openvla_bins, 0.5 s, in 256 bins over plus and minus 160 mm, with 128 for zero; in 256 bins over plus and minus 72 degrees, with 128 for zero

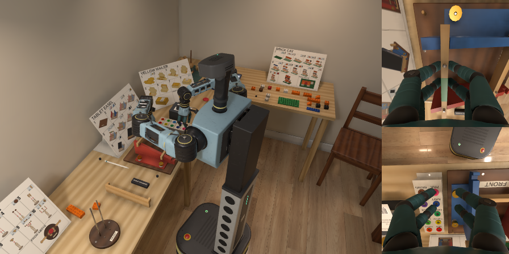R -40 -27 1745, -1 77 64, -37 59 -72, 36, tips 18 -26 131, 19 26 131, -19 26 131, -19 -26 131. L -262 25 1697, -4 78 63, 94 25 -25, 5, tips 20 9 130, 19 -12 131, -19 -12 130, -19 9 130. Base. Camera 1212, 1 -77 -64

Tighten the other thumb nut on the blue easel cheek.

128 128 128 128 128 128 83 128 128 128 128 128 128 128 128 128 128 128 128 128 133 131 128 128 128 0 128 128 128 128 128 128 128 128 128 128 128 128 128 128 128
